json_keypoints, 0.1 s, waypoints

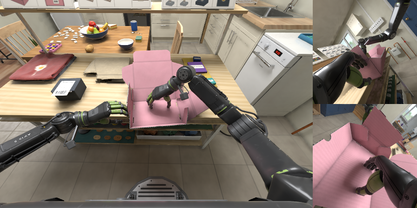R 488 -15 816, 1 1 -100, 0 100 1, 74, tips 15 0 124, 21 89 125, 4 89 125, -12 91 122, -27 90 109. L 393 151 854, 26 -71 -66, -23 62 -75, 41, tips 15 -19 125, 21 -74 125, 4 -75 126, -12 -76 122, -27 -77 109. Base. Head 0 50. Camera 96 2 1301, 64 0 -77, 0 -100 0
{"right": {"points": [486.8, -16.4, 936.4, 488.6, -62.5, 816.1, 488.2, 31.6, 816.8], "thumb": [14.6, 0.2, 124.1], "index": [21.4, 89.4, 125.1], "middle": [4.4, 89.3, 124.6], "ring": [-12.3, 91.5, 121.7], "little": [-27.3, 89.6, 109.0]}, "left": {"points": [361.9, 236.1, 933.4, 385.9, 169.9, 831.6, 399.6, 132.4, 877.4], "thumb": [14.8, -18.8, 124.7], "index": [20.9, -73.9, 125.2], "middle": [4.1, -75.3, 125.8], "ring": [-12.4, -75.8, 121.8], "little": [-27.5, -77.4, 109.5]}, "base": [0.0, 0.0, 0.000], "head": [0.000, 0.873]}

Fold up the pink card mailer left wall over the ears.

{"right": {"points": [487.6, -16.0, 926.4, 488.5, -60.6, 806.1, 488.0, 30.3, 806.8], "thumb": [14.6, 3.6, 124.8], "index": [21.2, 90.7, 125.1], "middle": [4.4, 89.6, 125.7], "ring": [-12.3, 91.2, 121.7], "little": [-27.7, 92.0, 108.5]}, "left": {"points": [374.5, 217.2, 930.6, 392.8, 153.1, 826.2, 404.7, 113.2, 870.7], "thumb": [14.9, -18.9, 124.7], "index": [21.1, -75.9, 125.6], "middle": [4.0, -76.0, 125.5], "ring": [-12.4, -75.9, 121.8], "little": [-27.6, -77.3, 109.5]}, "base": [-0.1, 0.2, 0.000], "head": [-0.010, 0.868]}
